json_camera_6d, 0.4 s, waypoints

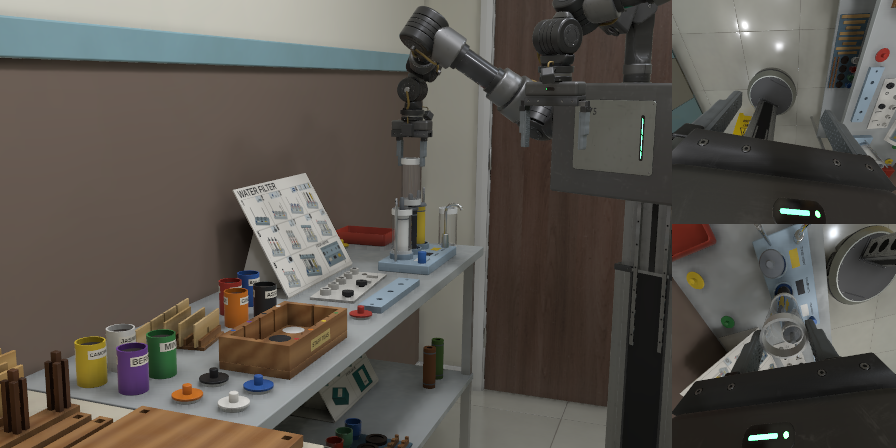R 220 -181 2390, 0 99 17, 90 8 -44, 57. L 438 -165 1655, 0 99 17, -79 -10 61, 110. Base. Camera 528, 0 -99 -17
{"right": {"position": [0.220, -0.181, 2.390], "rotation": [0.443, -0.147, 0.884, 0.896, 0.076, -0.437], "gripper": 0.057}, "left": {"position": [0.438, -0.165, 1.655], "rotation": [-0.615, 0.134, -0.777, -0.788, -0.101, 0.607], "gripper": 0.110}, "base": [0.000, 0.000, 0.000]}

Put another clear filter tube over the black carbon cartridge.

{"right": {"position": [0.219, -0.101, 2.405], "rotation": [0.443, -0.158, 0.882, 0.896, 0.072, -0.437], "gripper": 0.047}, "left": {"position": [0.438, -0.165, 1.656], "rotation": [-0.616, 0.134, -0.777, -0.788, -0.100, 0.607], "gripper": 0.110}, "base": [0.000, 0.000, 0.000]}
